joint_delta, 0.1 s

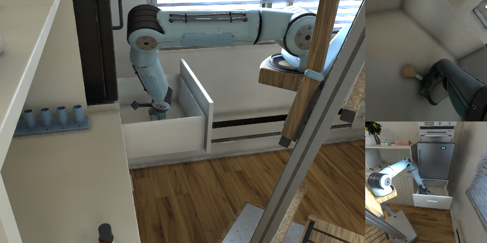R joints -39 85 -34 109 9 -19 73, 755 -76 540, 1 0 -100, 71 -70 1, 1, tips 17 34 106, 19 56 107, 6 45 64, -10 42 57, -22 41 52. Torso joints 591. Camera -1 942 1311, 45 -74 -50, -85 -53 2

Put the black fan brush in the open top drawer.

R500500500498500501500501t500499500i500501500m500500500r500499500l501499500
